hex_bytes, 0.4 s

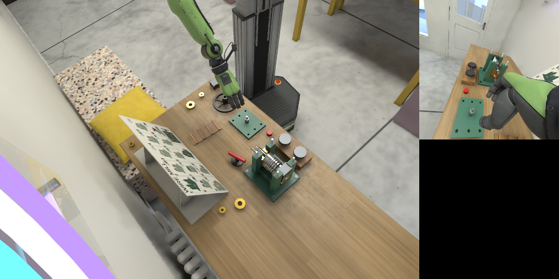R 10 904 705, 20 98 4, 31 -2 -95, 46, tips 15 17 125, 21 77 125, 4 77 125, -13 78 122. Base. Camera 1071, -10 86 50, 99 11 0

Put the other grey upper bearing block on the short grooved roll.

7625AF97472E84ECA385F800800800800800800800800800800800800800800800
